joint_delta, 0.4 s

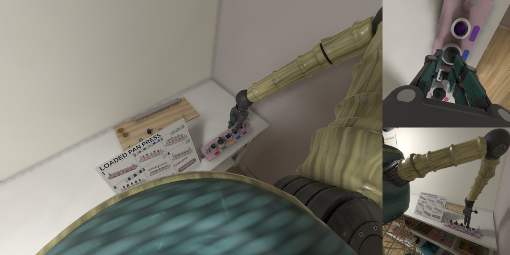R joints 125 55 8 116 -94 -35 -57, 553 -459 86, 1 0 -100, -96 -29 -1, 24. Torso joints 836. Base. Head -20 54. Camera 118 -28 854, 55 -20 -81, -34 -94 0

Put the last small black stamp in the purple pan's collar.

R458421581503524485577500 B500500500 E500500
